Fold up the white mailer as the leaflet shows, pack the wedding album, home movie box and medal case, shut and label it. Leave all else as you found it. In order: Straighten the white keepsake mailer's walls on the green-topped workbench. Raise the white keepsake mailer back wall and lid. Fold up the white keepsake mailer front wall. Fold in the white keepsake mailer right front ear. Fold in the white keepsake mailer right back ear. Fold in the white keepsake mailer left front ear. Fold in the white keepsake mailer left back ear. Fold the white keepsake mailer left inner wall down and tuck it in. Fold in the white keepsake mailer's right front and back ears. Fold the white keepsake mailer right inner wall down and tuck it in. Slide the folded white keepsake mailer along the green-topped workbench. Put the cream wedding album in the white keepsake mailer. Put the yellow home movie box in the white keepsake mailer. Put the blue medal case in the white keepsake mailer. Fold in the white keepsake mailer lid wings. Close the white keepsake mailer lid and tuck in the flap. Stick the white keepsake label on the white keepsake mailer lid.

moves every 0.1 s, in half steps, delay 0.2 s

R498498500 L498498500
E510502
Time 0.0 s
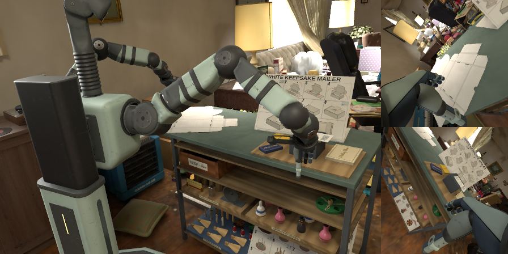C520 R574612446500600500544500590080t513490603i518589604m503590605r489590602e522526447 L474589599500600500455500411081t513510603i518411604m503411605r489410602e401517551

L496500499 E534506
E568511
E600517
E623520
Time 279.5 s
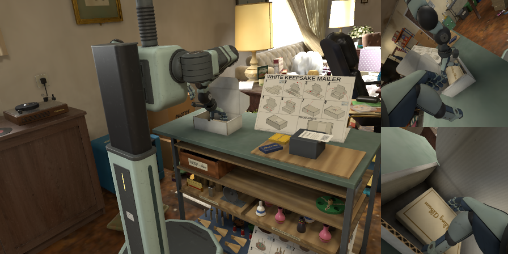C520 R523630618500600500569500572080t513484600i518597599m503597600r489599596e535536563 L484599642508600496412509547064t512499605i517422605m503422605r489422602e399523638

R487412482e505442490
R484432482
R491466490
hold
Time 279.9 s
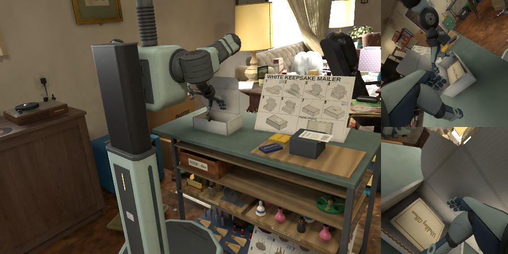C520 R521612616500600500569500573080t513479597i518599599m503600600r489599596e538525560 L484599642508600496412509547064t512499605i517422605m503422605r489422602e399523638

hold
hold
hold
R500500497
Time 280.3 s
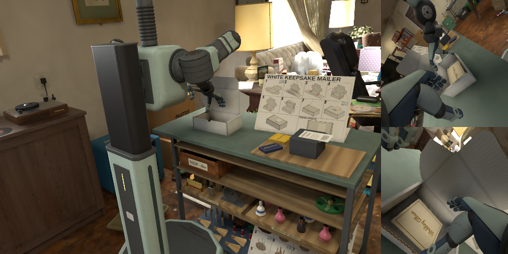C520 R520610615500600500569500573080t513479597i518599599m503600600r489599596e538522560 L484599642508600496412509547064t512499605i517422605m503422605r489422602e399522638

R502500496
hold
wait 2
R529488460t500503502i500494503m500496502r500497502
R556478425501500499500t500504502m500495503r500496503
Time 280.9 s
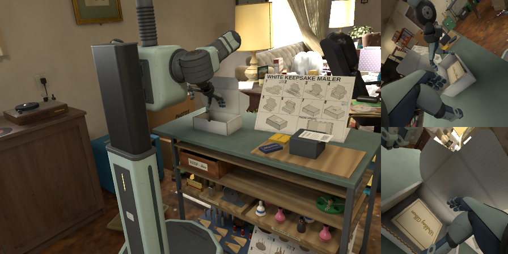C520 R520610615500600500569500573080t513479597i518599599m503600600r489599596e538522560 L484599642508600496412509547064t512499605i517422605m503422605r489422602e399522638

R571476409503502497500t500504502m500495503r500496503e570472437
R572482410503502497500t500503502i500498501m500497502r500496502e570484431
R574492414
R578502419501500499500t500502501
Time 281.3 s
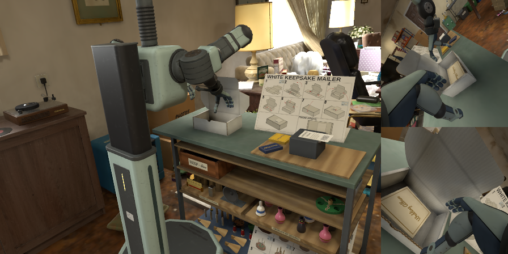C520 R530607603501600501569498572080t513483599i518593602m503595602r489596599e548517551 L484599642508600496412509547064t512499605i517422605m503422605r489422602e399523638

R580514425t500501500i500499501m500499501
R583520428t500501500i500500501e565522387
R587522429e560530370
R588520434
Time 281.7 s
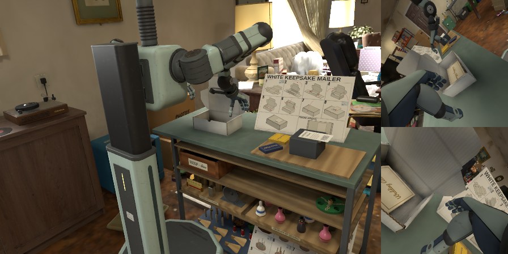C520 R549607584503600503569496572080t513485601i518593602m504593604r489593600e563516532 L484599642508600496412509547064t512499605i517422605m503422605r489422602e399522638

R591512439
R595506444
R597504447500498500500m500500499
R597510450
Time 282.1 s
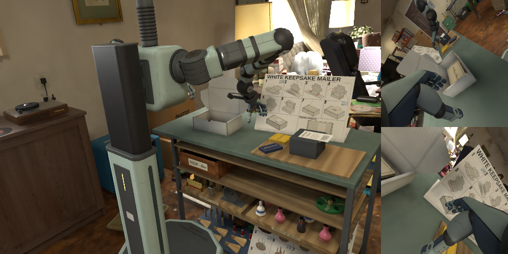C520 R566611572503600502569496572080t513486601i517593603m504593604r489593600e573521504 L484598642508600496412509547064t512499605i517422605m503422605r489422602e399523638

R581534456e499534442
R561554466500500500500e501538475
R534542480e500524492
R510514493
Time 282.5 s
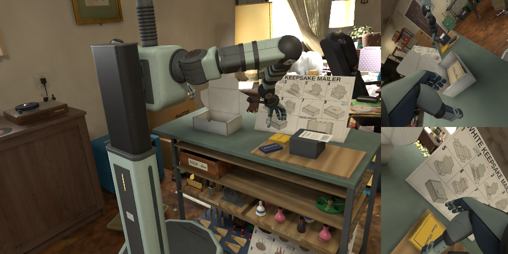C520 R588616560502600502569497572080t513486601i517593603m504593603r489593600e573526485 L484598642508600496412509547064t512499605i517422605m503422605r489422602e399523638

hold
hold
R499498499
hold
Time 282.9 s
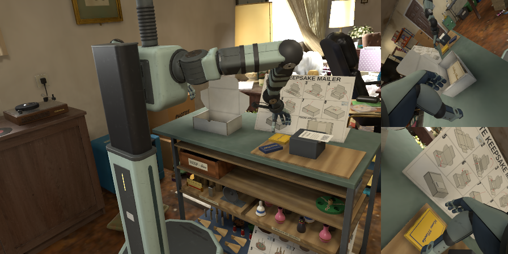C520 R591620559502600502569497572080t513486601i517593603m504593603r489593600e573529483 L484599642508600496412509547064t512499605i517422605m503422605r489422602e399523638

R500500500
R499498501
R499498501
hold
hold
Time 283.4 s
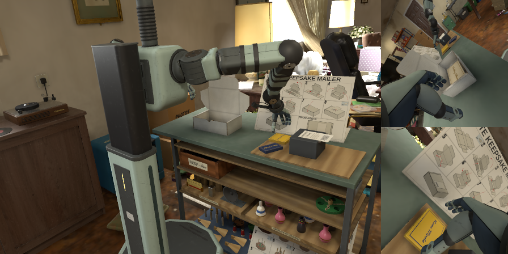C520 R591620559502600502569497572080t513486601i517593603m504593603r489593600e573529483 L484599642508600496412509547064t512499605i517422605m503422605r489422602e399523638

R503530492500498500500
R508558488500496500500
R505554490
R502534496
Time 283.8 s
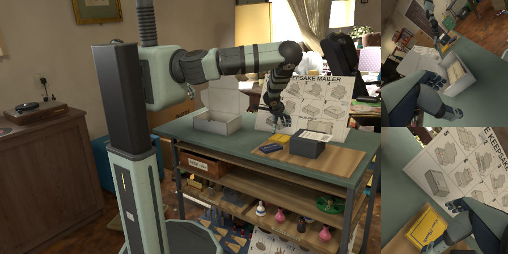C520 R592625558502600502569497573080t513486601i517593603m504593603r489593600e573530484 L484599642508600496412509547064t512499605i517422605m503422605r489422602e399523638

R499522499
R497520497
R499522499
R499520499
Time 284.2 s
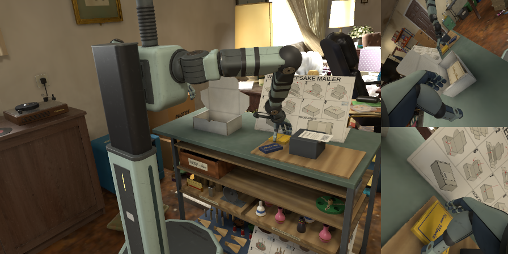C520 R592632558502600502568497573080t513486601i517593603m504593603r489593600e574534487 L484599642508600496412509547064t512499605i517422605m503422605r489422602e399523638

R499514499t500501501
Ri500501499m500501501
Ri500501499
R497512494500498500500t501503502i500501499m500502501
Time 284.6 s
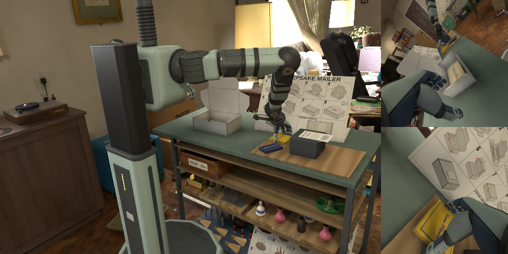C520 R592634558502600502568497573080t512484600i517593603m503592603r489593600e574536489 L484598642508600496412509547064t512499605i517422605m503422605r489422602e399523638

Rt502504502i501502498
Ri501503497m501503500
Rt501505501i501503496m501504500
R497508494t501505501i500502497
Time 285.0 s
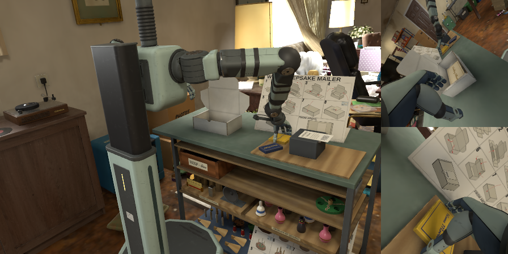C520 R592634559503600503568496574080t512484601i517591603m503592604r489593600e574536489 L484599642508600496412509547064t512499605i517422605m503422605r489422602e400523638

R497500494t502506501i500501500
R499496496t501506502i500505498m501501500
Rt500510503i499500500m500496500
Rt500516504i499495502m500494501
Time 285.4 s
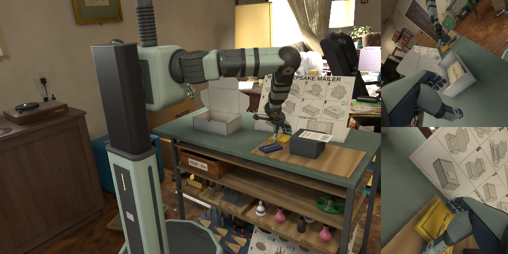C520 R592634558502600502567498574080t513487601i518594601m503594604r489593600e574535488 L484599642508600496412509547064t512499605i517422605m503422605r489422602e400523638

Rt500518504i500493503m500494501
Rt500515503i500496501r500497502
Rt500514503i500497501m500496501
Rt500515503i500497501m500496501r500496502
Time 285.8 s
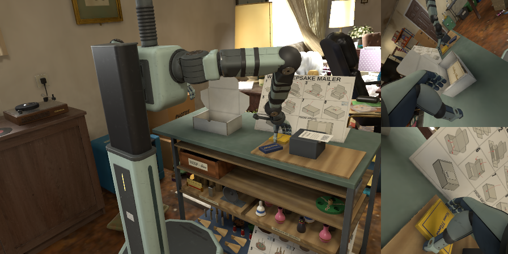C520 R592633558502600502567498574080t513493604i517590602m503589604r489593600e574535488 L484598642508600496412509547064t512499605i517422605m503422605r489422602e399523638

Rt500517502i500496501m500496501
Rt500518502i500496501m500495501r500497500
Rt501526500i500487505m500487500r500496500
Rt501527500i500486505m500486500r500494500
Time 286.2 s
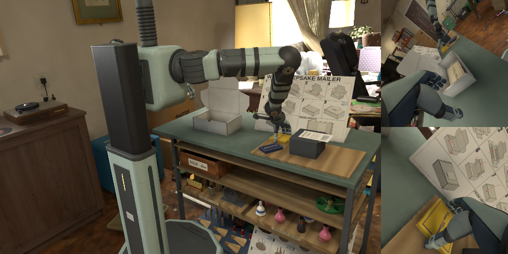C520 R592633558502600502567498574079t512496605i517588603m503587605r489589602e574535488 L484598642508600496412509547064t512499605i517422605m503422605r489422602e400523638

R503500500t501528500i500485504m500486500r500496501
R501492499t501529500r500496501
R500484497t501531499i500485503
R499480499t501532499i499484503m500487500
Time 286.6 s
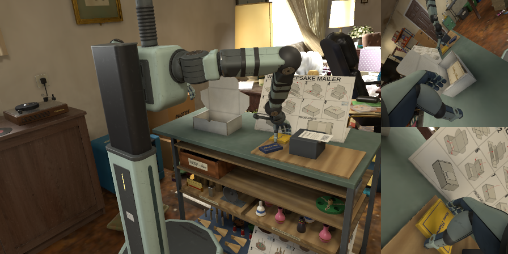C520 R592633558502600502567497574078t513496604i517587605m503586605r489586602e574535488 L484599642508600496412509547064t512499605i517422605m503422605r489422602e400523638

R499484499
R499490499
hold
hold
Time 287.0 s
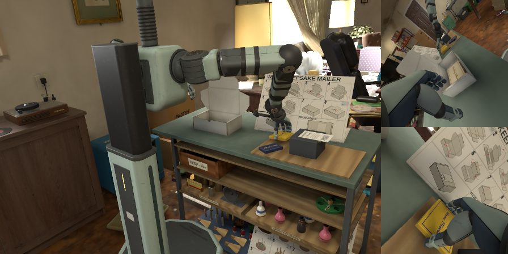C520 R592630558502600502567497574077t513497604i517587605m503586605r489586602e574533486 L484598642508600496412509547064t512499605i517422605m503422605r489422602e399523638

R500492500
R497460500e497486484
R494424503t500533499m501486500r501496501e493470471
R484410506e493464477
R470414514e495466491
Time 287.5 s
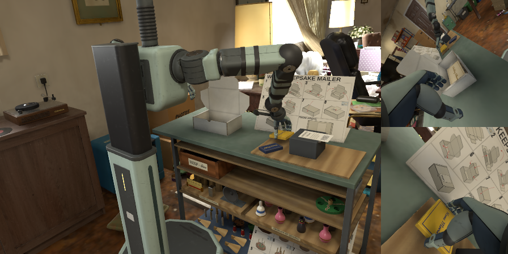C520 R592629558502600502567497574077t513497604i517587605m503586605r489586602e573532484 L484599642508600496412509547064t512499605i517422605m503422605r489422602e399523638

R451432523499500501500
R436450534
R423472540499498501500
R417488540t499533499i500485503r500497501
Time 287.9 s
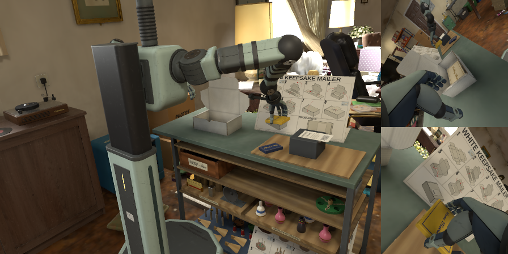C520 R586609561502600502567497574077t513497604i517587605m503586605r489586603e572525481 L484598642508600496412509547064t512499605i517422605m503422605r489422602e399523638

R416496541499498499500
R414498543
R416498544500498500500
R420498546e475488612
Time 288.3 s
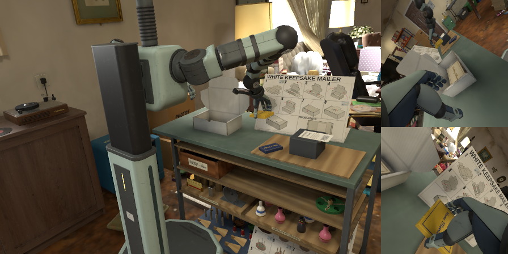C520 R569605570502600502566497575077t512497604i517587605m503586605r489587603e573518497 L484599642508600496412509547064t512499605i517422605m503422605r489422602e399523638

R422500551e468494610
R425502554
R429504559500498500500
R433504563
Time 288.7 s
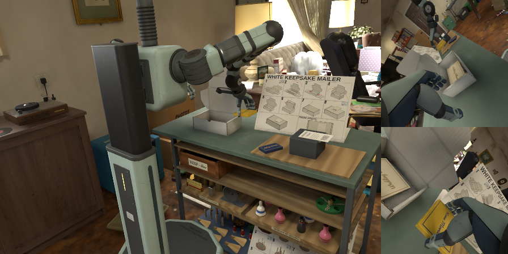C520 R552605581502600502565497576077t512497604i517587605m503586605r489587603e567515522 L484599642508600496412509547064t512499605i517422605m503422605r489422602e399523638

R439506566
R439508569
R443510568t501533499i500486503e443524568
R444514572501500499500e443530562
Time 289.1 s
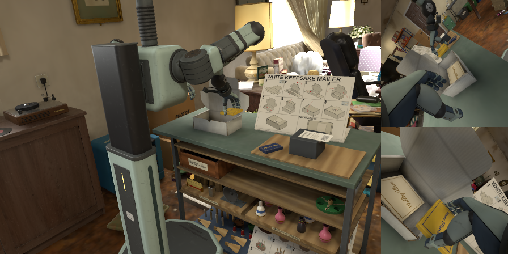C520 R537607595502600502565498576077t512497604i517587605m503586605r489587603e555515543 L484599642508600496412509547064t512499605i517422605m503422605r489422602e399523638

R450522570e443538557
R454528566
R472518541
R491504511
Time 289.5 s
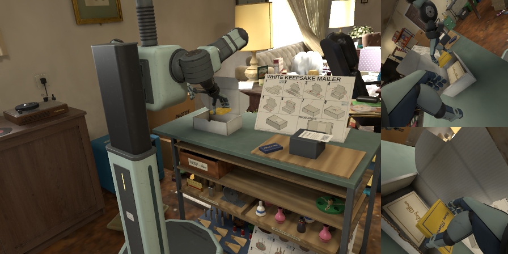C520 R526610608502600502565498576077t512497604i518588605m503586605r489587603e543520556 L484599642508600496412509547064t512499605i517422605m503422605r489422602e399522638

hold
hold
hold
Ri499487503m501485500
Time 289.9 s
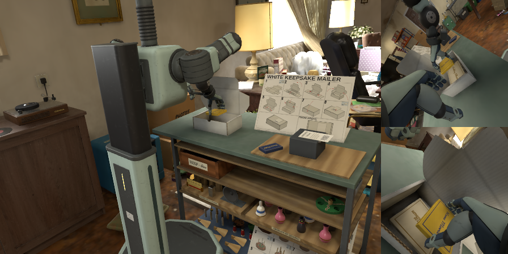C520 R521613616502600502565498576077t512497604i518588605m503586605r489587603e539523560 L484599642508600496412509547064t512499605i517422605m503422605r489422602e399522638

R503512503
R508538509
R510558508
R506566503
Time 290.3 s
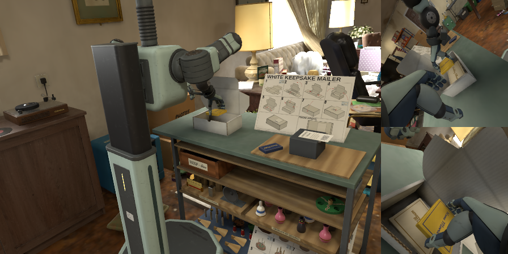C520 R521613616502600502565497576077t512497604i517588604m503586605r489587603e539524560 L484599642508600496412509547064t512499605i517422605m503422605r489422602e399522638

R500556500
R499536499
R500520497
R500512497
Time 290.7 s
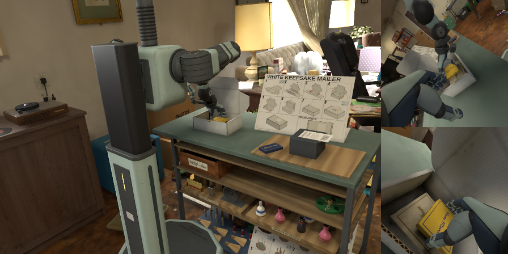C520 R523627618502600501565498576077t512497604i517588604m503586605r489587603e537533562 L484599642508600496412509547064t512499605i517422605m503422605r489422602e399522638

R500510497
hold
hold
Rt501525501i500491503m500488501r500497501
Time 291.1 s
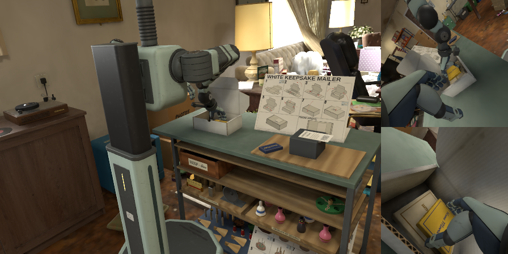C520 R523631618502600502565498576077t512497604i517588604m503586605r489587603e536536562 L484599642508600496412509547064t512499605i517422605m503422605r489422602e399522638

Rt500508501i500497501m500496500r500499500
Rt500499500i500499500m501500500r500501500
Ri500500499m500501500
Rt500500501r500501500
Rt500500501i500501499m500501500r500501500
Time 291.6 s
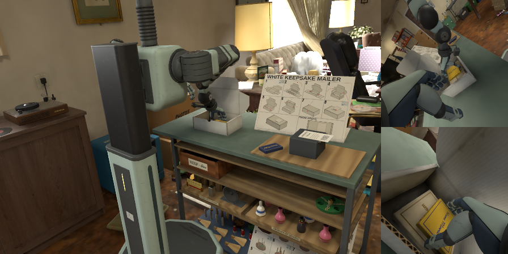C520 R523631618502600502565497576080t512495604i517589604m503587605r489588603e536536562 L484599642508600496412509547064t512499605i517422605m503422605r489422602e399522638

Rt500498500i500504499m500503500r500503499
Rt500494498i500505498m500505499r500504498
Rt501492497m500503499
Rt501492497m500501499
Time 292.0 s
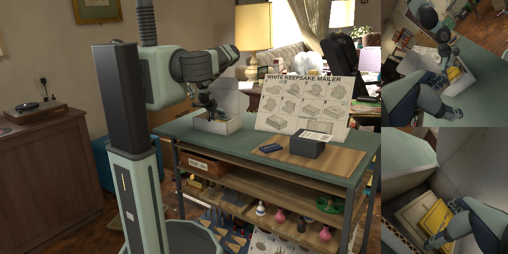C520 R523631618502600501565498576080t512493604i517592602m503590605r489590602e536536562 L484599642508600496412509547064t512499605i517422605m503422605r489422602e399522638

Ri501500500r501500500
Rt501500500i501499501
Rt500502500i500498501
R500498497i500497501
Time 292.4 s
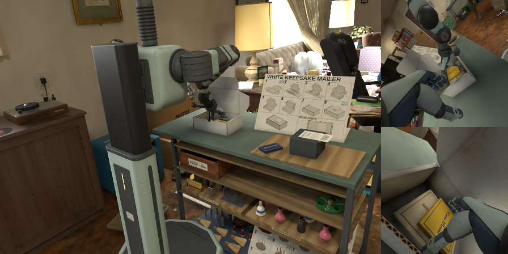C520 R523631618502600501565498576080t513485602i517594601m503592604r489592601e536536562 L484599642508600496412509547064t512499605i517422605m503422605r489422602e399522638

R500496497t499501500i500498501
R500486497i500499501
R500474497
R500470497
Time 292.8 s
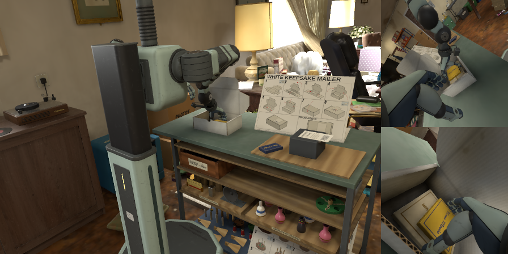C520 R523631618502600502565498576080t513488602i518592603m503592604r490592601e536536562 L484599642508600496412509547064t512499605i517422605m503422605r489422602e399522638

R500466497
R499450496
R496434493e509462492
R489428485
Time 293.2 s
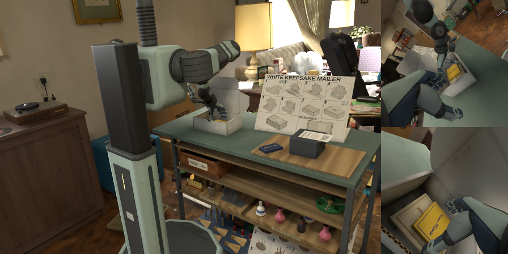C520 R523624617502600502565498576080t512488602i518591603m503592604r490592601e537531562 L484599642508600496412509547064t512499605i517422605m503422605r489422602e399522638

R485434481
R491458487
hold
R500498497
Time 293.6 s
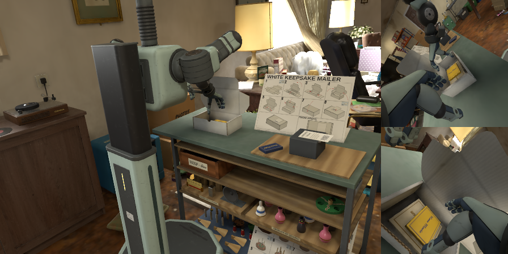C520 R521610615502600502565497576080t512488602i518591603m503592604r490592601e539522559 L484599642508600496412509547064t512499605i517422605m503422605r489422602e399522638

hold
R502498490500498500500t500500501i500498501m500498501r500499501
R516490455500486500500t500504502i500494502m500495501r500495501
R532482419500476500500t500507502i500491502m500492501r500492501
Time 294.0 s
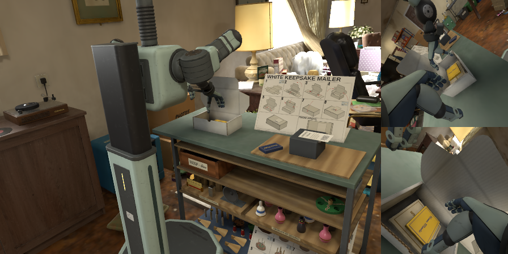C520 R521609615502600502565497576080t512488602i518591603m503592604r490592601e539521559 L484599642508600496412509547064t512499605i517422605m503422605r489422602e399522638

R542480400501470501500t500510502i500490501m500490501r500490500e588474415
R542482397501468501500t500509501i500494500m500494500r500495500e591482395
R543488399500468500500t500506500i500496500m500495500r500495500e591494377
R543492402499468501500t500504501m500499500e586510357
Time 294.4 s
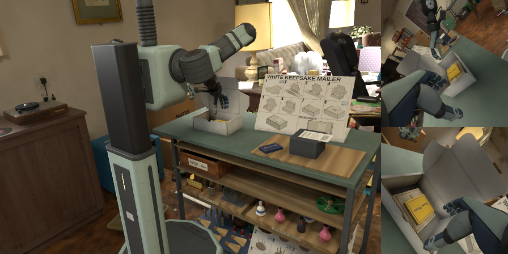C520 R528606599502600503550497587073t513496604i517580605m503582605r490582602e551515548 L484599642508600496412509547064t512499605i517422605m503422605r489422602e399522638

R546504405500468503500t500514501i500492501m500495500e581534330
R551514408501466501500t500501500i500499500m500499500e562552309
R554518411501466501500t500507500i500496500m500498500e532558306
R555520412501466501500t500494499i500504499m500501500e505558318
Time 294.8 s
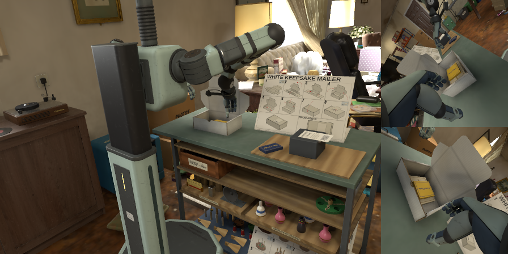C520 R538606578501600503528497596057t513506606i517575606m503578605r490579602e570517517 L484599642508600496412509547064t512499605i517422605m503422605r489422602e399522638

R559520414500466500500e481550336
R565516417501464499500
R569510418501464499500
R570506420500464500500
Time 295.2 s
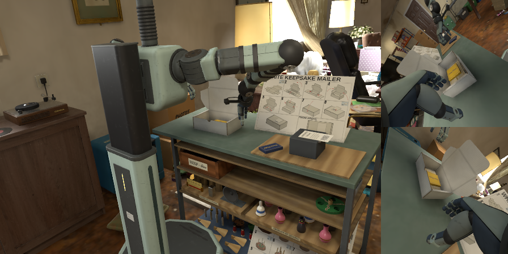C520 R550610560500600503504497600063t512502605i517577605m503578605r490579602e572529478 L484598642508600496412509547064t512499605i517422605m503422605r489422602e399522638

R572506421500464500500
R572512424499464499500
R558534436499470499500
R543552453497478500500
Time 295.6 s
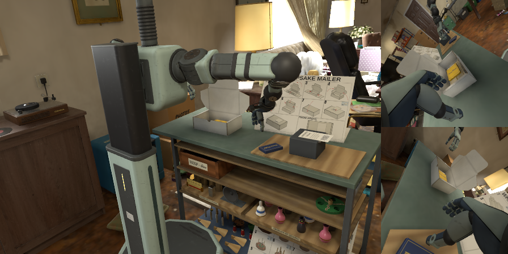C520 R566612542499600504478496597064t512501605i517578605m503578605r490579602e563535457 L484599642508600496412509547064t512499605i517422605m503422605r489422602e400522638

R524540473497488500500
R508514490
hold
R497498500
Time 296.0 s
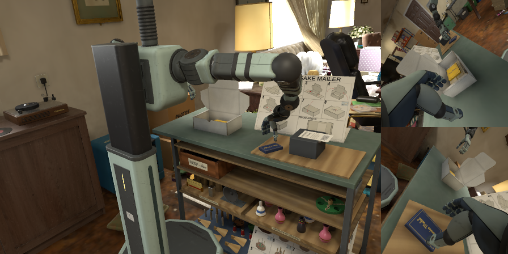C520 R574620534499600502464497593064t512501605i517578605m503578605r490579602e563536457 L484599642508600496412509547064t512499605i517422605m503422605r489422602e400522638

R499504499
R500532492500498500500
R501556486
R501550489501498499500
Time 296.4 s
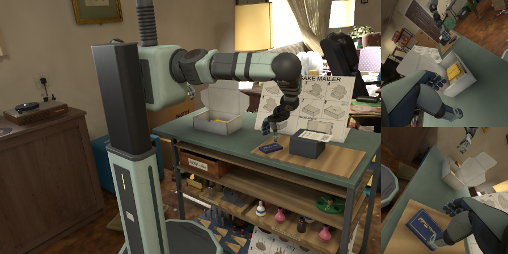C520 R574621534499600502464498593064t512501605i517578605m503578605r490579602e563536457 L484598642508600496412509547064t512499605i517422605m503422605r489422602e400522638

R499532496
R499522499
R497518500500500500500
R499518499
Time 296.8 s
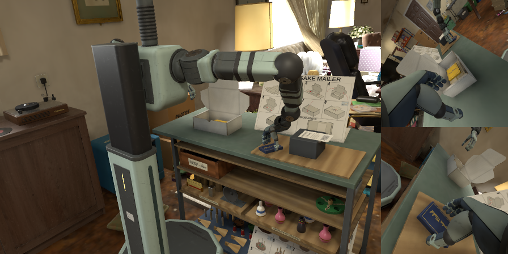C520 R574631532499600503463497593064t512501605i517578605m503578605r490579602e565536462 L484599642508600496412509547064t512499605i517422605m503422605r489422602e400522638

R499520499
hold
R499516493
hold
